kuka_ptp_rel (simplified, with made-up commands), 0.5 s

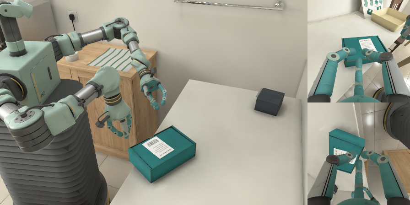R joints 105 44 -93 111 -117 106 89, 491 -193 180, 15 5 -99, -56 82 -4, 14, tips 0 -15 147, 13 7 147, -13 8 146. L joints 101 37 -114 104 -120 5 -21, 594 0 183, 44 -81 -39, -60 -59 55, 18, tips 0 17 147, 15 -8 147, -15 -8 147. Torso joints 252. Base. Camera 721 -957 848, -12 82 -56, 99 13 -3

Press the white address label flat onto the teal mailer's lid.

R: PTP_REL {A1 -0.03, A2 0.15, A3 0.00, A4 0.15, A5 -0.02, A6 -0.02, A7 0.02}
R: GRIP(14.2)
L: PTP_REL {A1 -0.37, A2 0.37, A3 0.65, A4 0.50, A5 -0.51, A6 0.69, A7 -0.14}
